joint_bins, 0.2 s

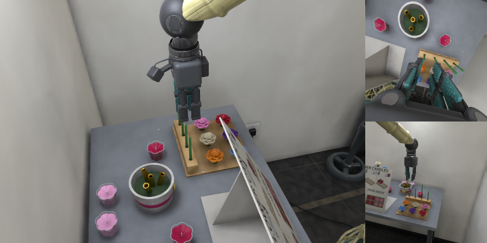R joints 154 -13 -19 106 24 -56 -29, 698 -283 210, -2 0 -100, 5 -100 0, 26. Torso joints 460. Camera 777 294 671, -8 -75 -65, -99 15 -4

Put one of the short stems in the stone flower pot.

124 130 133 126 125 132 132 59 129
